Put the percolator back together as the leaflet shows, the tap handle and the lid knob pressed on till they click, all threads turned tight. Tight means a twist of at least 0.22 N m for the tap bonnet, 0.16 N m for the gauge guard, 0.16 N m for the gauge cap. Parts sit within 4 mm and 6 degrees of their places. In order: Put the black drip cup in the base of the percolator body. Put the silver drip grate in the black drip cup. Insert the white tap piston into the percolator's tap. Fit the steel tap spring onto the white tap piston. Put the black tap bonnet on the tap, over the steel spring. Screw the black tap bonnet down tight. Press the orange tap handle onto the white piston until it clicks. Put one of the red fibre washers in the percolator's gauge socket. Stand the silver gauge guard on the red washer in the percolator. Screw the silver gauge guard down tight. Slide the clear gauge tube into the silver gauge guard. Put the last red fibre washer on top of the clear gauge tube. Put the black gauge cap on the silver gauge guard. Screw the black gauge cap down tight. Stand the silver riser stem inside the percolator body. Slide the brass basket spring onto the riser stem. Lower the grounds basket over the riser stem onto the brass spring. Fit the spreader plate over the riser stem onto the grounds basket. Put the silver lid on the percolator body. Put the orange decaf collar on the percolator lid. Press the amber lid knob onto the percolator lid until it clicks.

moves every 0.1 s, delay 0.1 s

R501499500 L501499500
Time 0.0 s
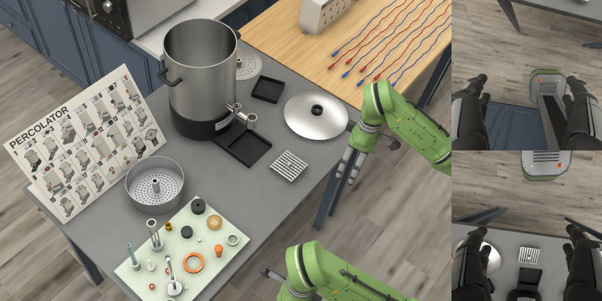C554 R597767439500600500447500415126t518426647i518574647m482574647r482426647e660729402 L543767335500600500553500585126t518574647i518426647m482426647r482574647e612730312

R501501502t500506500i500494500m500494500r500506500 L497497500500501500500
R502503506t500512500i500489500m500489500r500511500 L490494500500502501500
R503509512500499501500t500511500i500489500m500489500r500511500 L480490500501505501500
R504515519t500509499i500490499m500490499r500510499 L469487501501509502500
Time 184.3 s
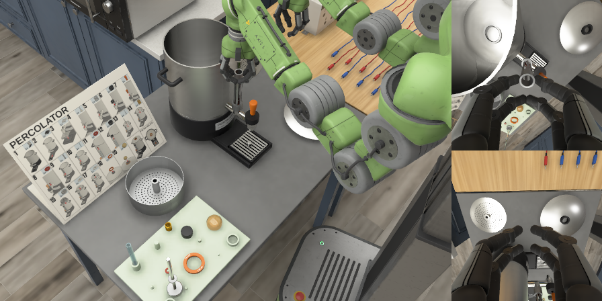C554 R559746555500600500574500433012t519486646i518514647m482514647r482486646e607703497 L515734488500600500600500491021t519519647i518482646m482493643r482507643e556692425

L509500500500450500500t500502500i500498500m500498500r500502500
L508499501500448500500t500503500i500498500m500498500r500502500e503494500
Re499498500 L507499503500449500500t500501500e502499502
L506499504500453500500t500497500i500502500m500493504r500508504e501499504
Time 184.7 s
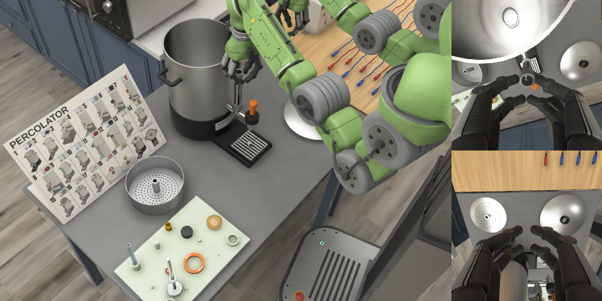C554 R559746555500600500574500433012t519486646i518514647m482514647r482486646e607703497 L518734488500600500586500551026t519522647i518480646m482491643r482508642e558689424

L504499502500469500500t500495500i500504500m500493504
Lt500495500i500504500
L501500498500498500500t500496499i500507498m500505499r500495499
L500500497500503500500t500490496i500515494m500515494r500484494
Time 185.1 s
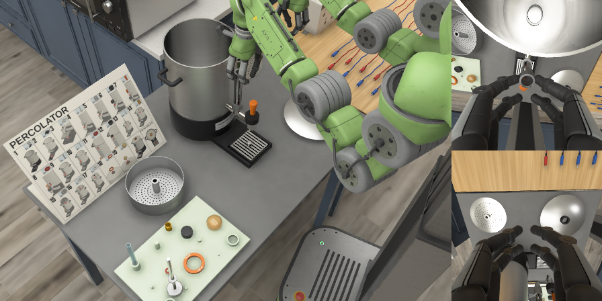C554 R559746555500600500574500433012t519486646i518514647m482514647r482486646e607702497 L519734490500600500556500583022t519519647i518481647m482485646r482516646e559688425

L498500496500520500500t500485493i500522490m500522490r500478490
L496499494500539500500t500487494i500519492m500514493r500486493
Re499499501 L495499493500549500500t500488495i500518493m500509496r500491496e495512501
Re499498501 L494499494500551500500t500489496i500516494m500508497r500492497e494512502
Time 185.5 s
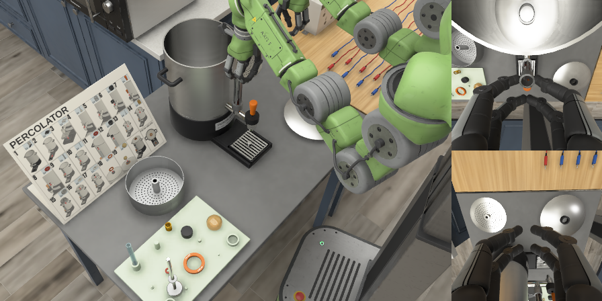C554 R559746555500600500574500433012t519486646i518514647m482514647r482486646e607702497 L518734489500600500576500565019t519517646i518483646m482494643r482506643e558689425

L493499496500551500500e494505501
L493499497500548500500t500492497i500512496m500506498r500494498e495498501
L496499498500531500500t500497499i500504499m500502499r500498499
L499499498501509500500t500501500i500499500m500500499r500500499
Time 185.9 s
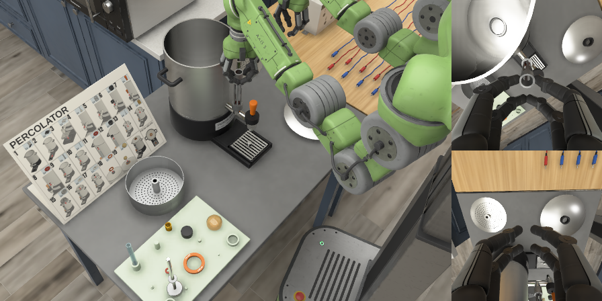C554 R559746555500600500574500433012t519486646i518514647m482514647r482486646e608701497 L515734488500600500600500501019t519518646i518483646m482494643r482506643e557692425

L503499498501482500500t500501500i500499500m500499500r500501500
L507499499500461500500t500502500i500499500m500498500r500502500
L508499500500451500500t500502500i500498500m500498500r500502500e504492499
L508499502500449500500t500503500i500497500m500497500r500503500e503496501
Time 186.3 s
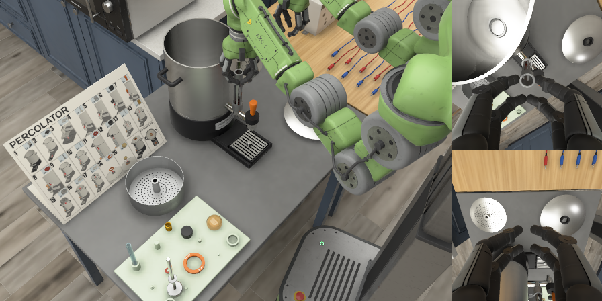C554 R559746555500600500574500433012t519486646i518514647m482514647r482486646e608701497 L516734488500600500599500516023t519520646i518481646m482492644r482508644e557690425

L508500503500449500500e502498502
L507500504500452500500t499497500i500502500m500493503r500507503e502498503
L504500502500469500500t499495500i500504500e500499502
hold
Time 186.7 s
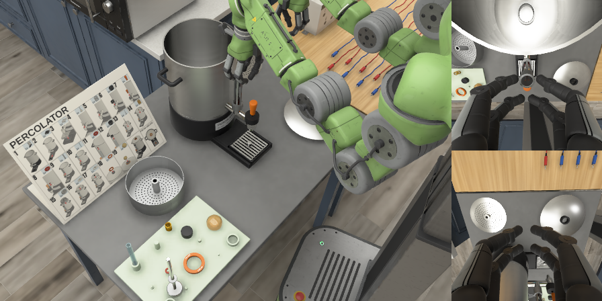C554 R559746555500600500574500433012t519486646i518514647m482514647r482486646e608701497 L519734489500600500564500577027t519522646i518479646m482489644r482511644e559688425

Lt500499500i500501500m500500501r500500501
L500499497500504500500t500494498i500509497m500510497r500490497
L498499495500520500500t500487495i500518493m500519492r500481492
L496499494500538500500t500484493i500523490m500522489r500478489
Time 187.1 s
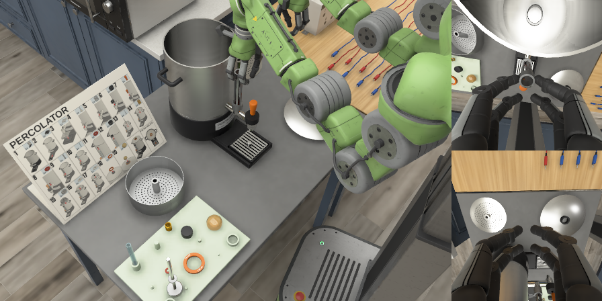C554 R559746555500600500574500433012t519486646i518514647m482514647r482486646e608701497 L519734490500600500557500582022t518519647i518481646m482487646r482513646e559688425

L495499494501549500500t500486494i500519492m500512494r500488494
L494499494501551500500t500486495i500518493m500510495r500490495
L493499495500552500500t500488496i500516494m500509497r500491497
L493499497500548500500t500491497i500512496m500506498r500494498e494503505
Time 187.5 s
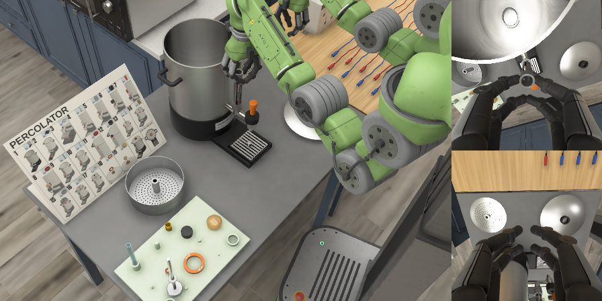C554 R559746555500600500574500433012t519486646i518514647m482514647r482486646e608701497 L517734488500600500594499535019t518518646i518483646m482494643r482506643e558691425

L496499498500531500500t500497499i500504499m500502499r500498499e496500503
L499499498500509500500t500500499i500499500m500500499r500500499e499498501
L504499498500482501500t500501499m500499499r500501499
L507499499500461501500t500502500i500499500m500498500r500502500
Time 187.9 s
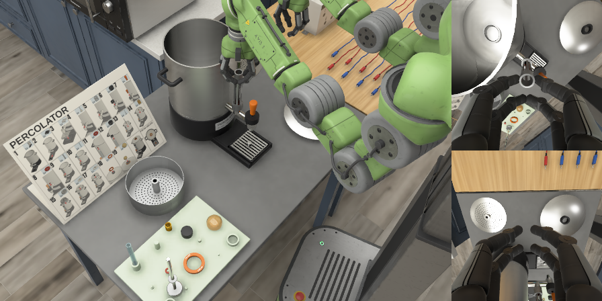C554 R559746555500600500574500433012t519486646i518514647m482514647r482486646e608701497 L515734488501600500600499491021t519519646i518481646m482493644r482507644e556692426

L508499500500451500500t500502500i500498500m500498500r500502500
L508499501501448500500t500503500i500497500m500497500r500503500e503495500
L507500503501449500500e502499501
L506500503500453500500t500501500i500499500m500492501r500508501e501500503
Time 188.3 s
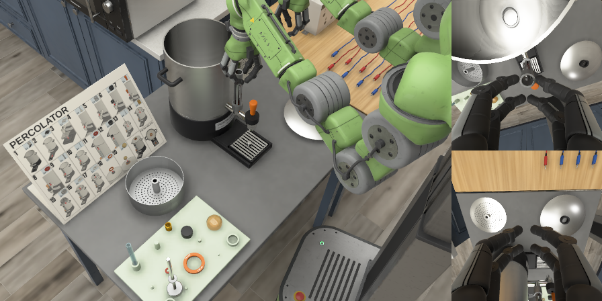C554 R559746555500600500574500433012t519486646i518514647m482514647r482486646e608701497 L518734488500600500586500551026t519522646i518479646m482491643r482509643e558689424

L504498502500469500500t500499500m500491502r500510502e500499504
L502500500500487500500m500491502r500509502
Lm500494502r500506502
Lt500500501m500496502
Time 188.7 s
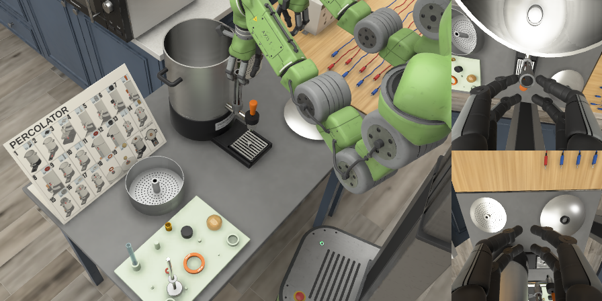C554 R559746555500600500574500433012t519486646i518514647m482514647r482486646e608701497 L519734490500600500555500583028t519522646i518478646m482482645r482518645e559689425

Lt500499500i500502500m500500501r500500501
L501499498t500496500i500504500m500504500r500497500
Lt500495500i500504500m500505500r500496500
Li500504500
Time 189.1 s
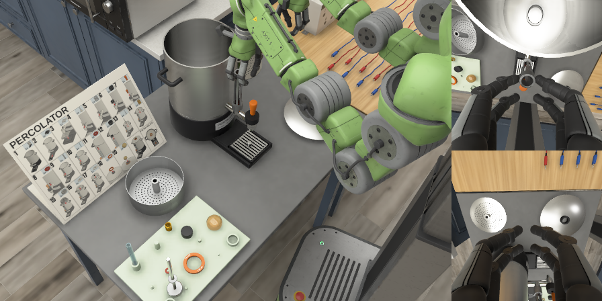C554 R559746555500600500574500433012t519486646i518514647m482514647r482486646e608701497 L519734490500600500555500583023t519520646i518480646m482481646r482519646e559689425

L500500497500504500500t500497498i500506498m500505498r500495498
L499500495500520500500t500491496i500515494m500513494r500487495
L496500493500539500500t500484493i500523489m500521490r500479490
L495499493500549500500i500522490m500517492r500483492
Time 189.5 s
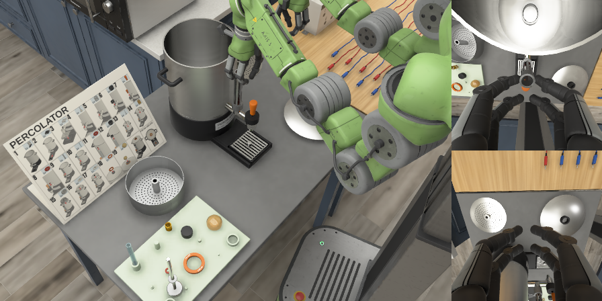C554 R559746555500600500574500433012t519486646i518514647m482514647r482486646e608701497 L519734489500600500570500572020t519518646i518482646m482491643r482510643e559689425

L494499494500551500500t500483493i500523490m500512495r500488495
L493499496500552500500
L493499497500549500500t499487495i500518493m500508496r500491496e494502504
L496499498500531500500t500496498i500506498m500503498r500497498e496500502
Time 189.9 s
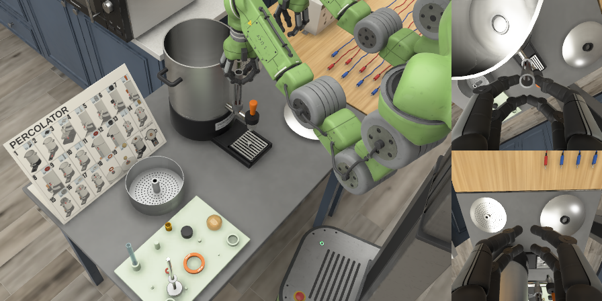C554 R559746555500600500574500433012t519486646i518514647m482514647r482486646e608701497 L516734488500600500600500508019t519518646i518483645m482495642r482506642e557693425

L499499498500509500500t500501500i500499500m500500499r500500499e499499502
L504499498500482500500t500502500m500499500r500501500
L507499498500461500500t500502500i500499500m500498500r500502500
L508499500500450500500t500502500i500498500m500498500r500502500
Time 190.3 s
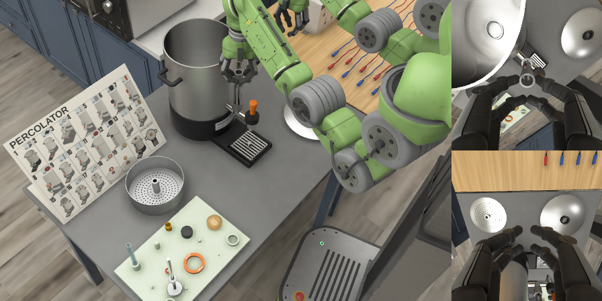C554 R559746555500600500574500433012t519486646i518514647m482514647r482486646e608701497 L516734488500600500600500507023t519520646i518481646m482493642r482508642e557692425

L508499501500448500500e504494500
L508499503500448501500e503497501
L507500504500452500500t499498501i500501501m500492505r500507505e502500503
L504499502501469500500t499496501i500503501e500500503
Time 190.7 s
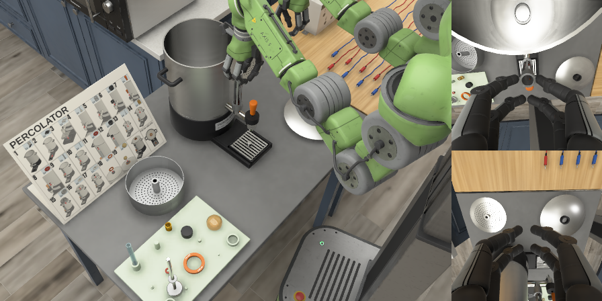C554 R559746555500600500574500433012t519486646i518514647m482514647r482486646e608701497 L519734489500600500570500571026t519521646i518479646m482491642r482509642e559689425

L501500499500488500500t500496500i500504500e499501502
Lt500498499i500503499m500501500r500499500
L500499498500504500500t500492497i500511496m500511496r500489496
L498499496501520500500t500486494i500519492m500519491r500481491
